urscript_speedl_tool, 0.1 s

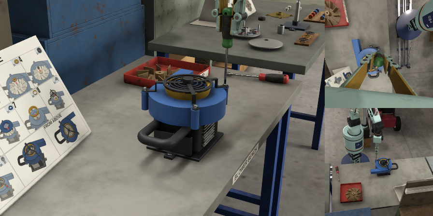R 168 288 1190, 0 100 0, 74 0 -67, 30. Base. Camera 603, 0 40 92, 100 0 0

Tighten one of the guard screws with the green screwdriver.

speedl(in_tool([0.000, 0.000, 0.000, 0.00, 0.02, 1.54]), a=5)
rq_move(255)
set_base([0.000, 0.000, 0.00])
